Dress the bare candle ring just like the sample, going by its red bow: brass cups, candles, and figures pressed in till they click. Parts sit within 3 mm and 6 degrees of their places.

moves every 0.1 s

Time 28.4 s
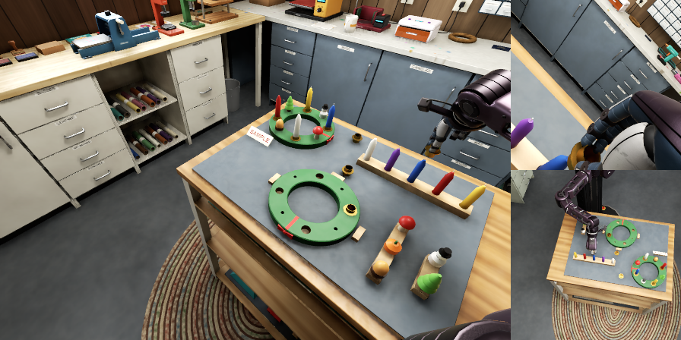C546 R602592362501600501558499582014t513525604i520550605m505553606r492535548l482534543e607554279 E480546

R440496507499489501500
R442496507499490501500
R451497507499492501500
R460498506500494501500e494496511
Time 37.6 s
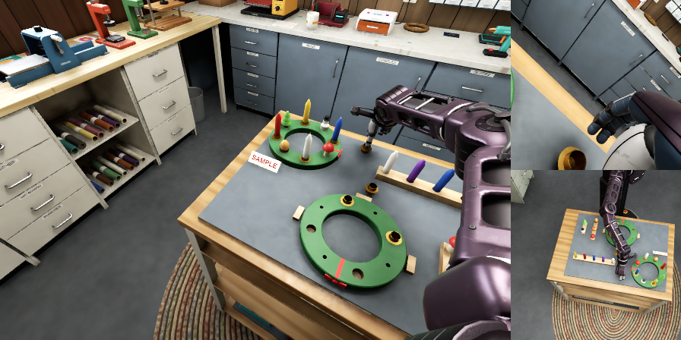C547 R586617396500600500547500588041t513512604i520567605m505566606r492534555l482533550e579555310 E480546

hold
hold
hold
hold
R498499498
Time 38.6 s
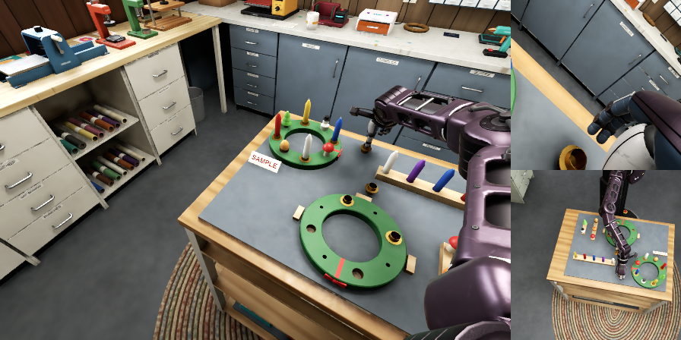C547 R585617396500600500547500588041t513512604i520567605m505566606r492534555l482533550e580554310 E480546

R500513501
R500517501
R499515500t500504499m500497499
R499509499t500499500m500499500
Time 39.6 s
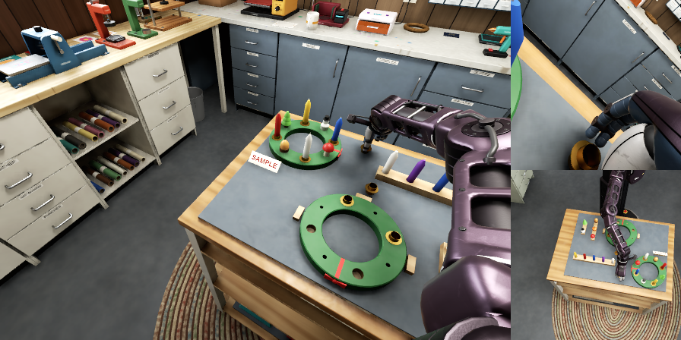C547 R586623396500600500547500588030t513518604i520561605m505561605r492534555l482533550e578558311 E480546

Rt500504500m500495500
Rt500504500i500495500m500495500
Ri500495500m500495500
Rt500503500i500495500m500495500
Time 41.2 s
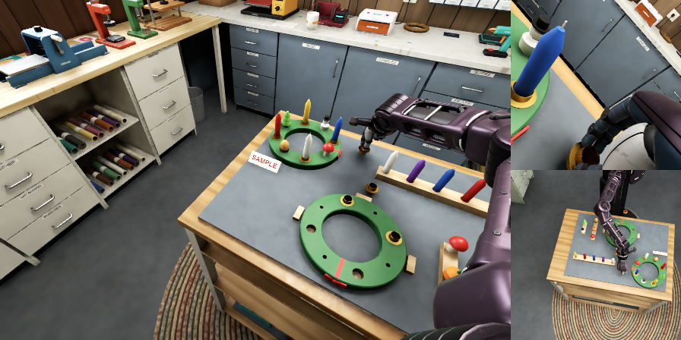C547 R580618388500600500531500595015t513523604i520550605m506552605r492534551l483533546e588553303 E480546

R475495467500480500500t501514496i499493498m499493497r500500498
R476496469500480501500r500500498l500500498
R478496471500479501500r500501498
R479496473499479501500l500501499
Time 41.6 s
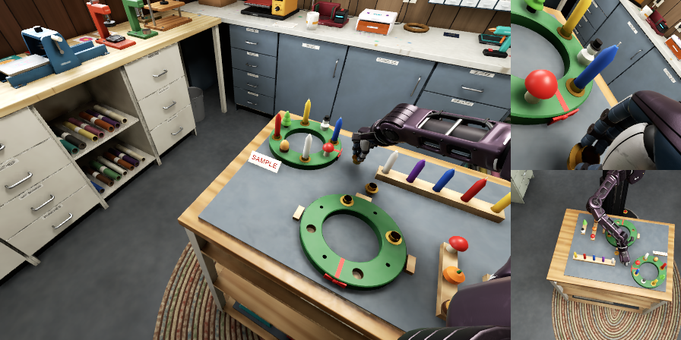C547 R571616376500600501504499600014t513524604i520550605m505552605r492534549l482533544e596554293 E480546

R479496473499479500500l500501499
R480497474500480500500
R480497474500480500500r500501499l500501499
R481496475500480501500
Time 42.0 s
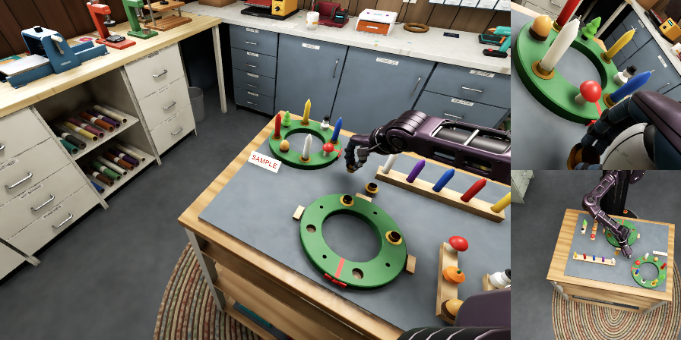C547 R563614366500600501476500597014t513524604i520550605m505552605r492535548l482534543e601555287 E480546

R481496475499480501500
R481497476499480500500
R480497476499480500500
R480497475500480500500
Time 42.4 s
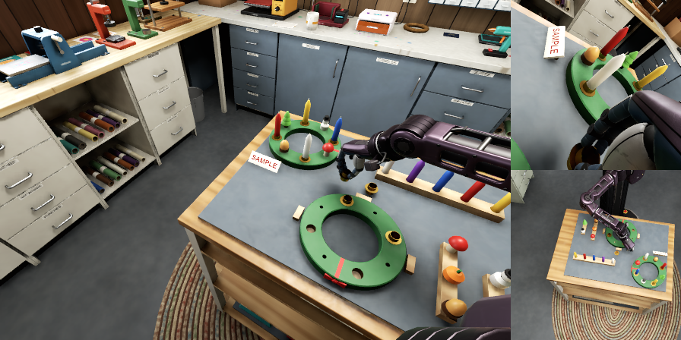C547 R556613357500600500451500587014t513524604i520550605m505552605r492535547l482535543e603555282 E480546

R480497475500480500500
R481497475500480500500
R480497474499480500500
R480497474499480500500
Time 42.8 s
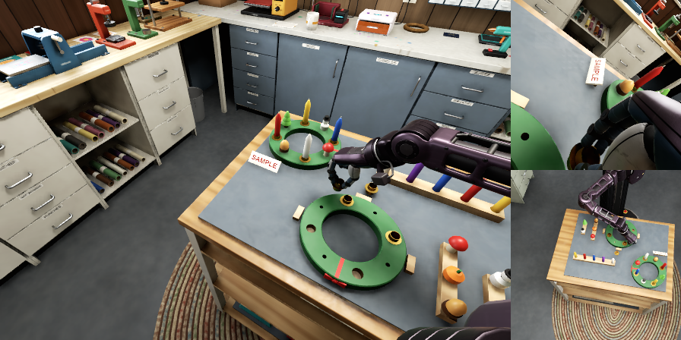C547 R548611347500600501428500570014t513524604i520550605m505552605r492535547l482535543e605556279 E480546

R479496473499481500500
R478496472500480501500
R478496471500480501500
R476496469500480500500
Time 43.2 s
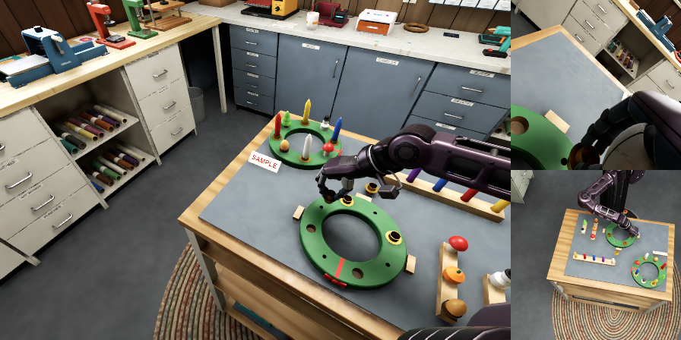C547 R540609336500600501412499548014t513524604i520550605m505552605r492535547l482535543e605556278 E480546

R475500468499481500500
R475506468499481500500t500512497i499494498m500495498r499501499
R480512475499485500500t500513496m500494498
R488517485500490500500t500512497
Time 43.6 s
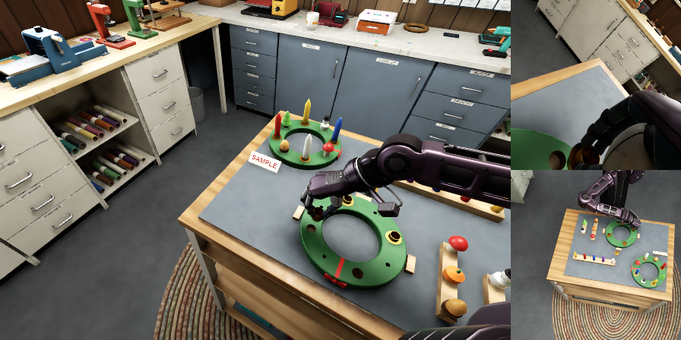C547 R531611324500600500403500525015t512524604i520550605m505552605r491536547l482535543e605556279 E480546

R495516494t500509497i499496498m501495498
R498510499
hold
Rt501510498i499496499
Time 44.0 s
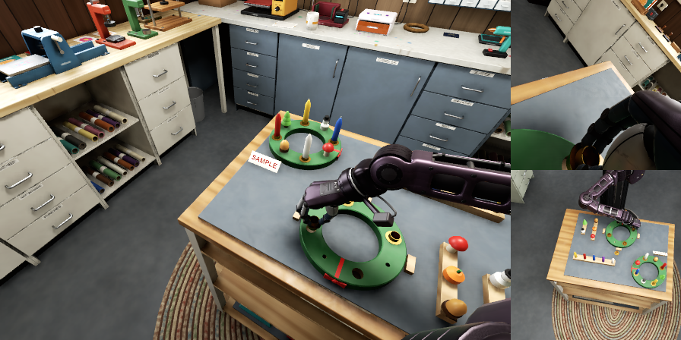C547 R530615322500600500402500521015t512523604i520550605m506552605r491536547l482535543e604556281 E480546

hold
hold
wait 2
R499501500
hold
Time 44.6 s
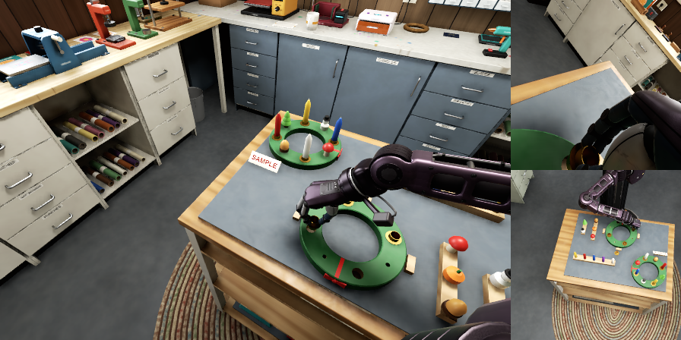C547 R530615323500600500402500521015t512523604i520550605m506552605r491536547l482535543e604556281 E480546

hold
R499505500t502510497m499495498
R499508500501500500500
R499509500
R498509500
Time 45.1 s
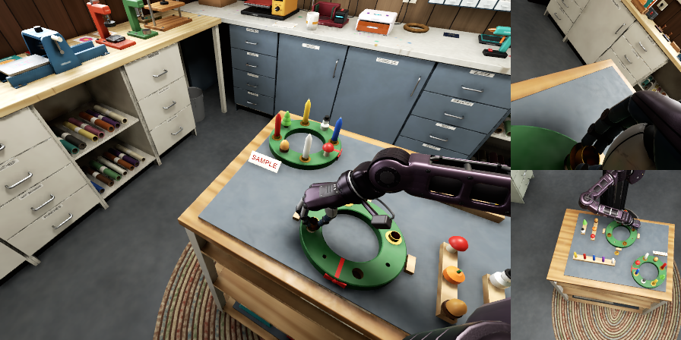C547 R530617323500600501402500521015t512523604i520550605m505552605r491536547l482535543e604556281 E480546

R499509500
R499509499
R499510499
R499511499
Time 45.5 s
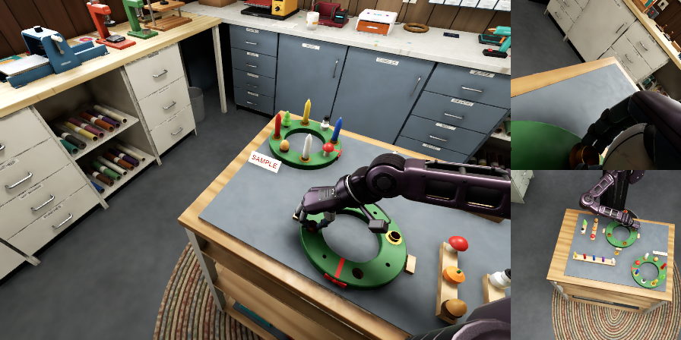C547 R530620323500600501402500521015t512523604i520550605m505552605r491536547l482535543e603557282 E480546

hold
R499503500
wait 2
Rt501505499i500498499m500497499
R499501500t499500500i500499500m500499500
R499500500t500498500i500502500m500502500
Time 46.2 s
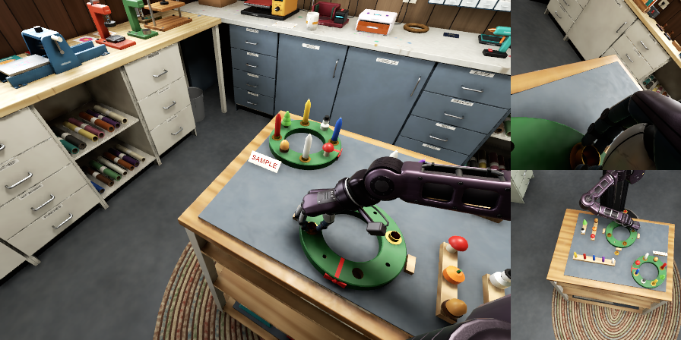C547 R530622323500600501402499521017t512522604i520551605m505552605r491536547l482535543e603557283 E480546

R499499500t500496500i500504500m500505500
R499493500t500490500i501514500m500513500r500500501l500500501
R499486500t500489500i500515500m500513500r501497503l500499504
R499478500t500493500i500511500r500499504l500499503
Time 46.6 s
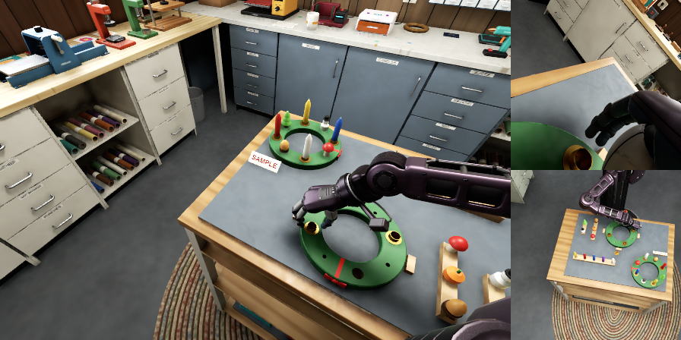C547 R530618323500600501402500521039t512513604i520564605m505565605r492535549l481534545e603557282 E480546

R499474499499500500500t500498500r500498504l501499505
R499477499m500501500r500500505
R498484500l501499503
R498492500499500500500r500500503l500499502
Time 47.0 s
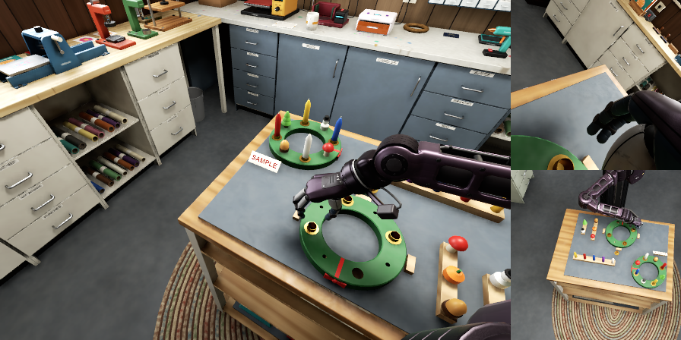C547 R530609323500600500402500521042t512512604i520566605m505567605r492534554l482533549e604556280 E480546

Rl500500501
Rr500500501l500500501
Rr500500501
hold
B500500497
B500499490
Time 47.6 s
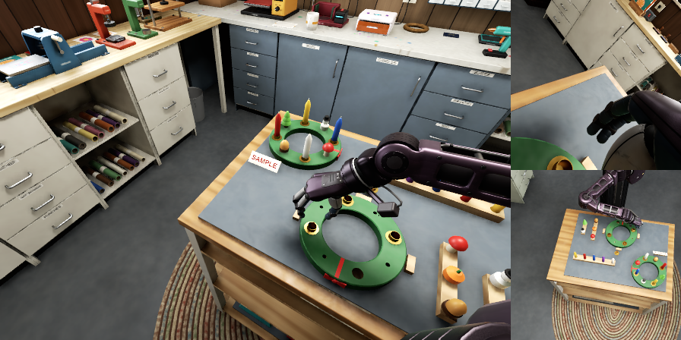C547 R530609323500600500402500521042t512512604i520566605m505567605r492534555l482533550e604556280 E480546

B499499478
B499499465
B499498454
B499497443
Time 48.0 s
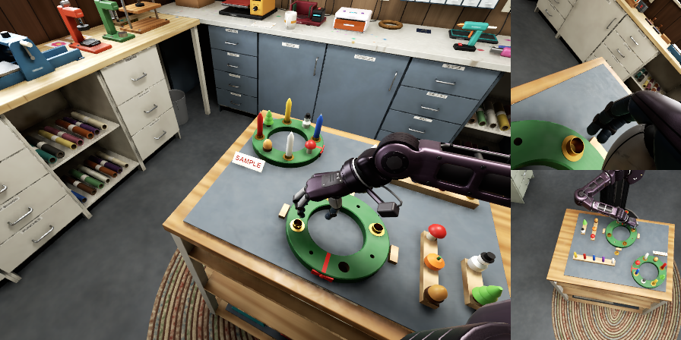C547 R530609323500600500402500521042t512512604i520566605m505567605r492534555l482533550e604556280 E480546

B498497435
B498497427
B498497423
B498497419
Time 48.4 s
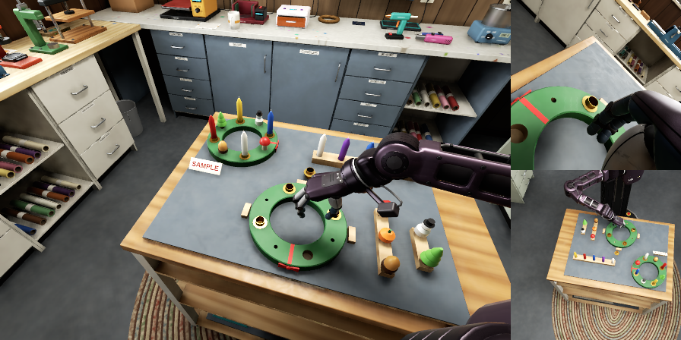C547 R530609323500600500402500521042t512512604i520566605m505567605r492534555l482533550e604556280 E480546

B498497416
B498497416
B498497418
B498497423
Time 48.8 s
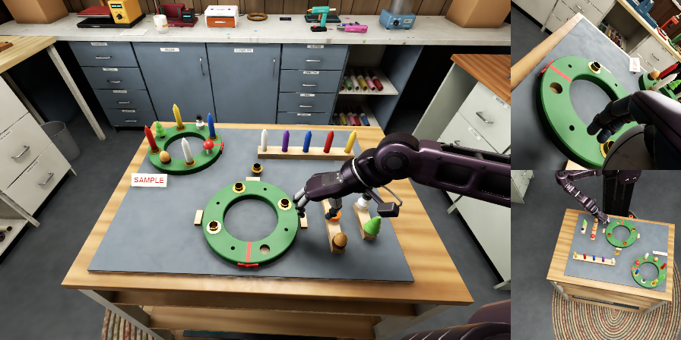C547 R530609323500600500402500521042t512512604i520566605m505567605r492534555l482533550e604556280 E480546

B498497430
B499497437
B499498445
R499501500 B499498456
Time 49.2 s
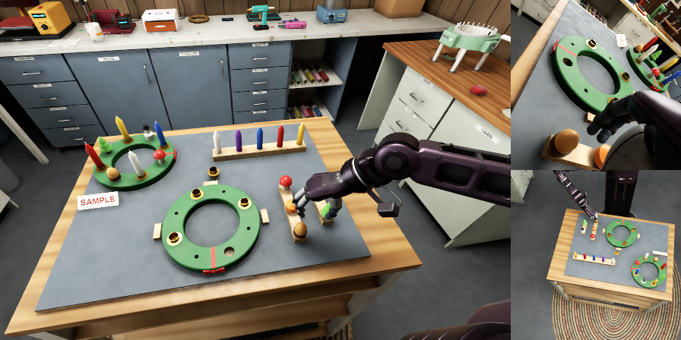C547 R530609323499600500402500521042t512512604i520566605m505567605r492534555l482533550e604556280 E480546

B499499468
B500499480
hold
hold
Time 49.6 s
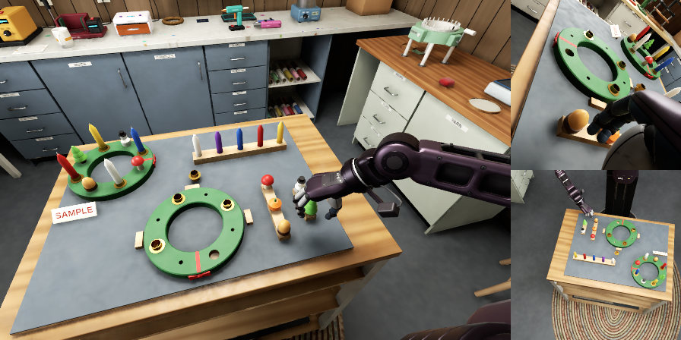C546 R530609323500600500402500521042t512512604i520566605m505567605r492534555l482533550e604556280 E480546

hold
hold
hold
R491501504
R480502510500501500500
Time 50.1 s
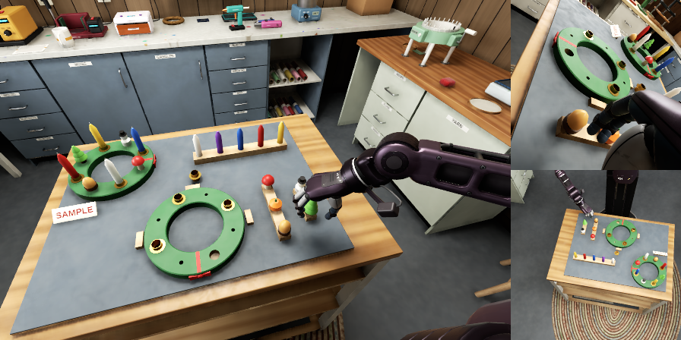C546 R529609323500600500402500521042t512512604i520566605m505567605r492534555l482533550e604556281 E480546

R467503518500503500500
R457504524500504500500
R450504528500505500500
R448504529501506500500
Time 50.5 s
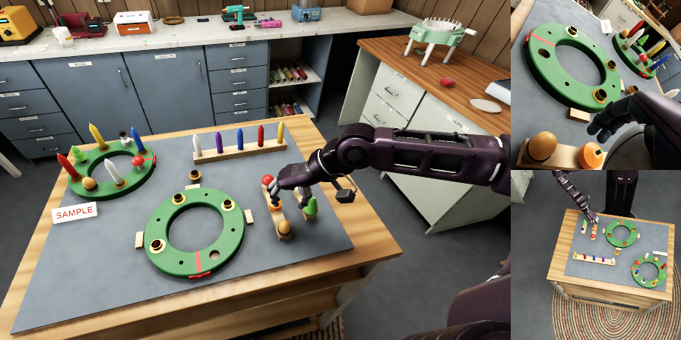C547 R514610332500600499403500526042t512512604i520566605m505567605r492534555l482533550e594554297 E480546

R448503529501507500500
R448503528501507500500e455493538
R448504528501507500500
R449504529501507500500
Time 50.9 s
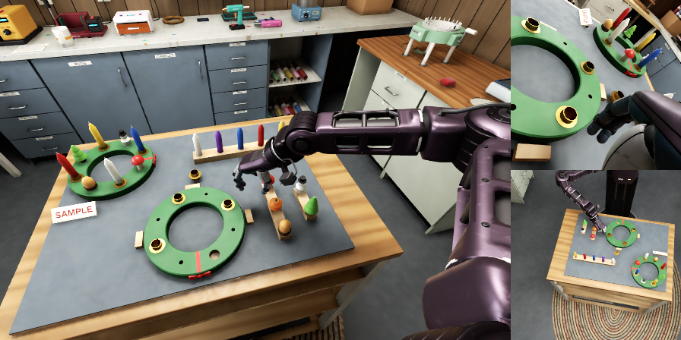C547 R494611343500600499406500534042t512512604i520566605m505567605r492534555l482533550e576552313 E480546

R448504529501507500500
R447504529501507500500
R447503529501506500500
R448504529501506500500
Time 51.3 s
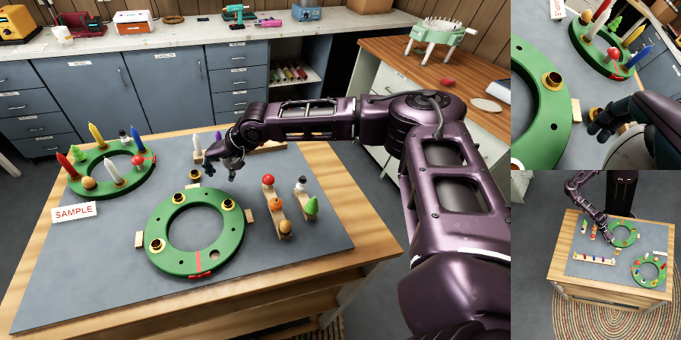C547 R473612355501600499410501543042t512512604i520566605m505567605r492534555l482533550e555553322 E480546

R451504528501505501500
R456505524501505501500e449504506
R470509517
R484513508
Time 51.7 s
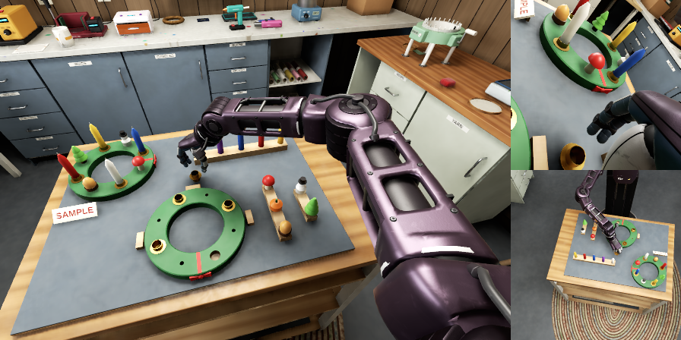C547 R457615365500600499412500548042t512512604i520566605m505567605r492534555l482533550e535557325 E480546

R495512503
hold
hold
hold
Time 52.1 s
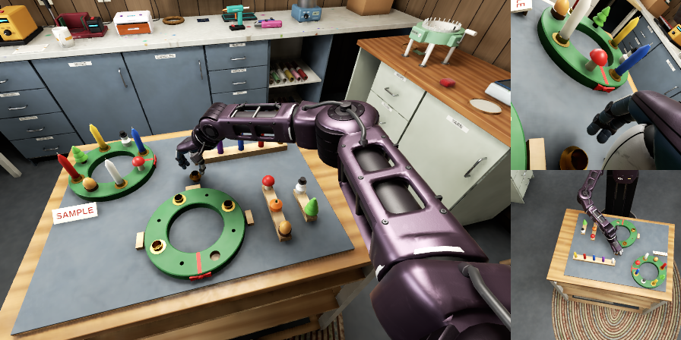C547 R455618366500600500412500548042t512512604i520566605m505567605r492534555l482533550e533559325 E480546

hold
hold
R501500499
R501500498
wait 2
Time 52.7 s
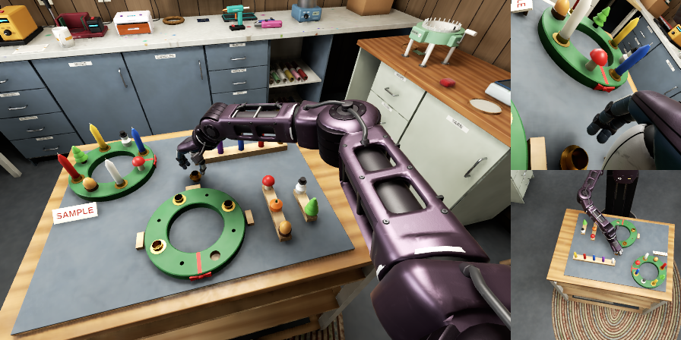C547 R456618366500600500412500548042t512512604i520566605m505567605r492534555l482533550e534559325 E480546

hold
R498506500500500499500t500505500i500495500m500495500
R497512500
R497516500t500501500i500499500m500499500
R498515499t501506499i500498499m500498499r500500499l500500499
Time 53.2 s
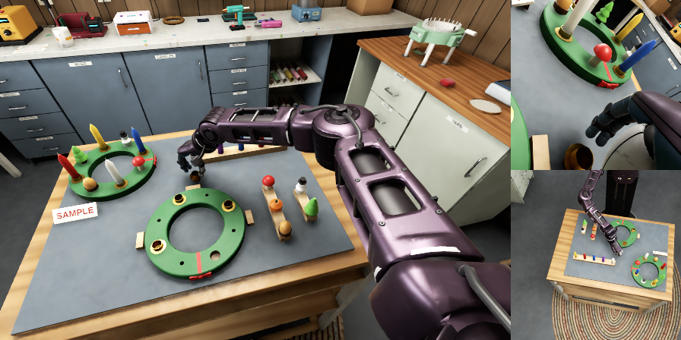C547 R455622366501600500412501548034t512516604i520562605m505563605r492534555l482533550e532561325 E480546

R499509499t500499500i500499500m500499500r500500501l501500500
Rt501505500i500496500m500496500r500500499l500500499
Rt501509499i499495500m500495499r500500498l500500498
Rt500500501i499500500m501500500r500501500l500500501
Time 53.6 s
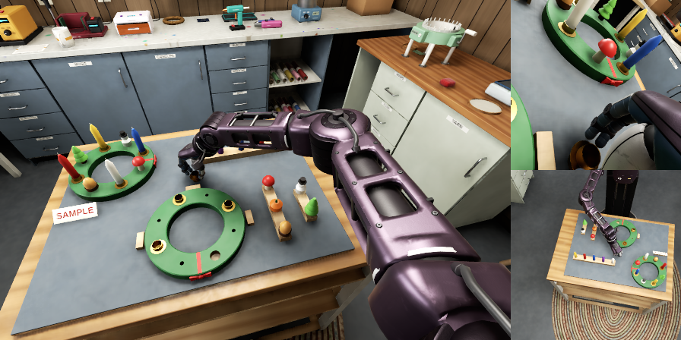C547 R455624366500600500412500548027t513520604i520559605m505560605r492534555l482533549e531563324 E480546

Rt500497500i500502500m500501500r500500501l500500501
Rt499502501i501496501m500497501
Ri501496500
Rt500505500i500495500
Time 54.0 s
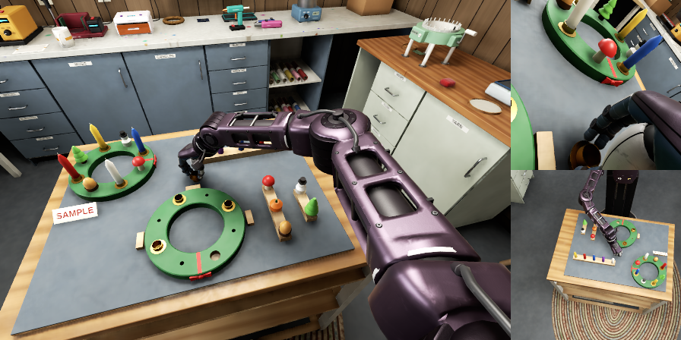C547 R455624366500600500412500548022t513522605i520557606m505557605r492534555l482533550e531563324 E480546

Rt500505500i500493500m500495500
Rt500501500i500495500m500499500
Ri500494500
R500501499t500504499i500498499m500497499
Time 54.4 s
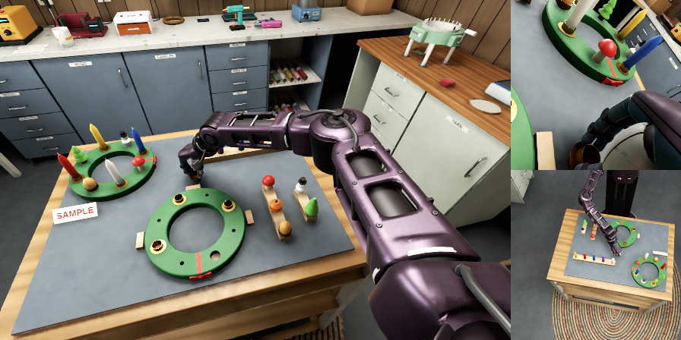C547 R455624366500600500412500548018t512523605i520552606m505556606r492534556l482533550e531563325 E480546

Rt501510497i499496498m500495498r500500499l501500499
Rt502516495i498494497m500493497r500500497l501500498
Ri498493498
R499496498m500493498l501500498
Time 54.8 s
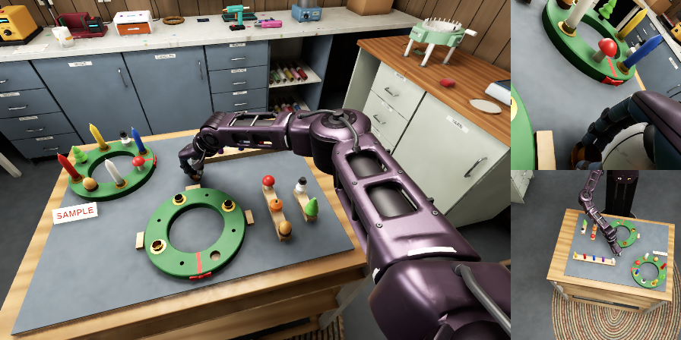C547 R455624366500600500412500548014t513526604i520551605m505554605r492534553l482533549e532563324 E480546

R500487498500499500500t501513496i499493498r500500498l501500498
R502477492500497500500r500500498
R505470482500493500500t501514496r500500498l500500498
R510472468500490500500i499493498m499493497r500500498l500500498e527478501
